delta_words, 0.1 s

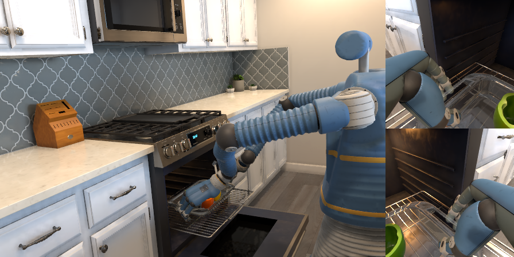R 124 778 1950, -49 87 8, 6 -6 100, 40, tips 30 39 198, 36 112 200, 7 99 197, -22 103 194. L -74 776 1619, -31 87 39, 85 7 52, 41, tips 30 -40 198, 35 -113 200, 7 -102 197, -22 -106 194. Camera 1284, -2 20 98, 100 7 0

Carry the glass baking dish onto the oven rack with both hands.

R left 1 down 6 away 4 tipaway 1 ccw 1 close 15t499531491i501479495m500500500 L left 4 down 7 near 2 cw 1 tipleft 1 close 14t500471492i501520495r500500500
